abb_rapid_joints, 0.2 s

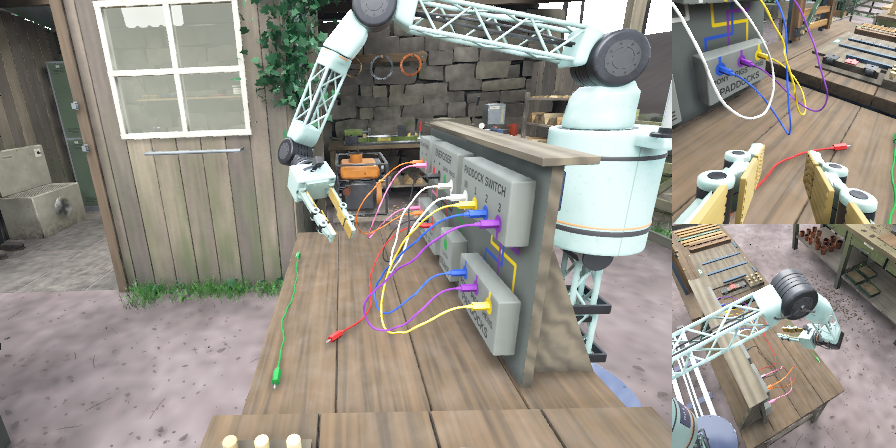R joints 5 71 82 49 77 24, 773 186 160, -40 77 -49, 89 45 -1, 44. Torso joints 331. Camera 757 1141 494, 2 -95 -32, -100 -1 -4
MoveAbsJ [4.9,71.1,82.2,49.3,76.6,23.8], vmax, fine, tool0;
g_MoveTo 43.8;
Set_torso [330.7];

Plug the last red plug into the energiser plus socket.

MoveAbsJ [3.6,68.7,93.4,66.2,66.1,18.8], vmax, fine, tool0;
